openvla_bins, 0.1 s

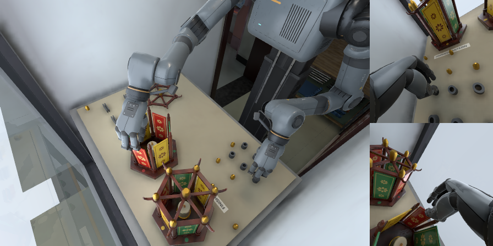R -142 58 599, -5 67 74, -35 68 -65, 14, tips 17 31 124, 25 62 125, 6 62 124, -13 40 66. L 253 165 719, -4 60 80, 47 -70 54, 13, tips 16 -32 123, 25 -62 124, 6 -62 125, -13 -40 66. Base. Camera 748, 4 -61 -79

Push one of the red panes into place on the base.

128 128 128 128 128 128 39 128 128 128 128 128 128 128 128 128 128 128 128 128 128 128 128 128 128 36 128 128 128 128 128 128 128 128 128 128 128 128 128 128 128
